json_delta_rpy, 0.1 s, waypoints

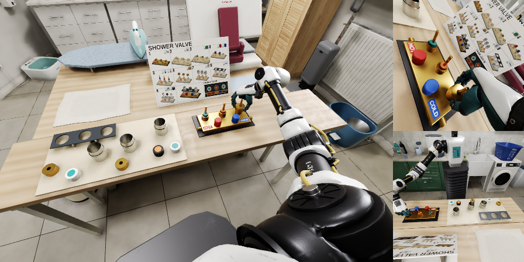R 510 -537 64, -1 0 -100, 92 38 -1, 37, tips 15 20 124, 24 72 125, 5 73 125, -10 40 61, -21 40 55. Base. Camera 81 -43 630, 54 -32 -78, -48 -88 2

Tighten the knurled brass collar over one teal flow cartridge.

{"arm": {"position": {"x": -0.1, "y": 0.0, "z": 0.1}, "rotation": {"roll": -0.1, "pitch": -0.2, "yaw": -40.4}, "grip": 0.24, "thumb": {"thumb_x": 1.3, "thumb_y": 17.5, "thumb_z": -4.0}, "index": {"index_x": -1.9, "index_y": -9.5, "index_z": -1.5}, "middle": {"middle_x": 1.1, "middle_y": -9.3, "middle_z": -2.3}, "ring": {"ring_x": 0.0, "ring_y": 0.5, "ring_z": -3.2}, "little": {"little_x": -0.2, "little_y": 1.5, "little_z": -3.3}}, "base": {"forward": 0.1, "left": 0.0, "turn_left": 0.0}}
